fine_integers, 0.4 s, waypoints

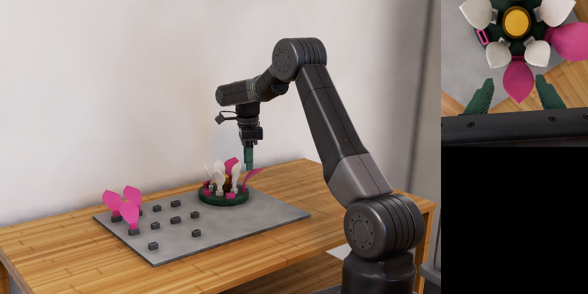R 705 -67 930, -2 -4 -100, 91 -42 0, 61. Base. Camera -652 755 1430, 85 -45 -27, -47 -88 1
70482,-6725,93026,26237,16814,-559,6076,0,0,0

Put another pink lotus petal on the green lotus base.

68879,2245,97863,21613,22303,-591,6076,-11,9,0
